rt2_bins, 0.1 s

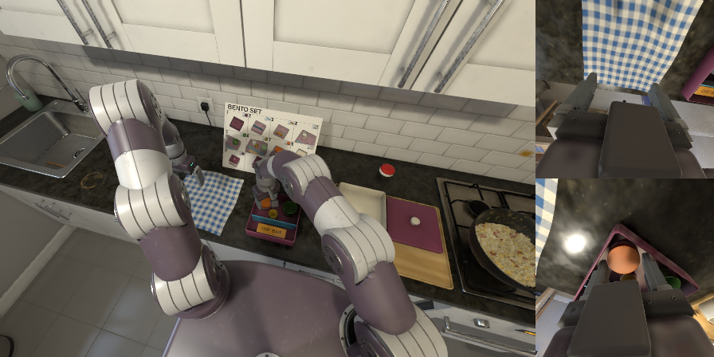R 446 138 43, 1 0 -100, 71 -71 0, 60. L 395 426 167, 0 0 -100, 0 -100 0, 94. Base. Camera 14 21 827, 57 14 -81, 25 -97 0

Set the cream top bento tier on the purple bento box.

0 128 120 139 128 128 132 93 128 128 128 128 128 128 0 128 128 128
